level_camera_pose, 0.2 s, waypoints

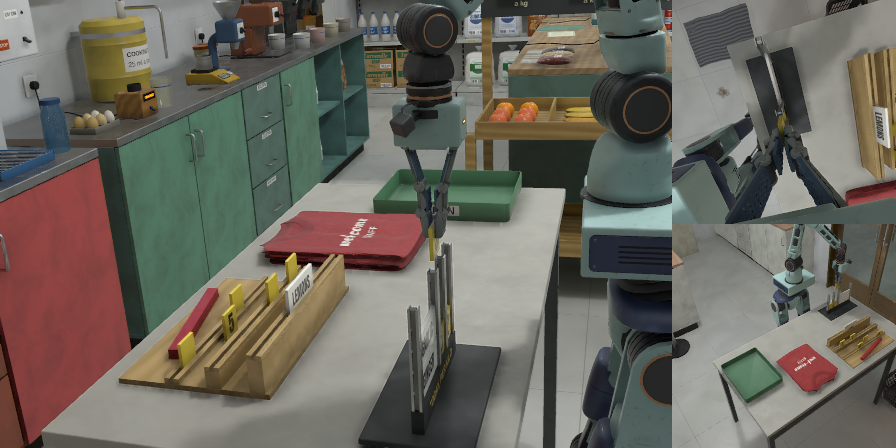R 114 408 1142, 0 100 0, -95 0 30, 5. Base. Camera 1498, -2 33 94, 100 7 0
R529602535500600500405500530005 B500500500

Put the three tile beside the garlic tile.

R529603535500600500405500530000
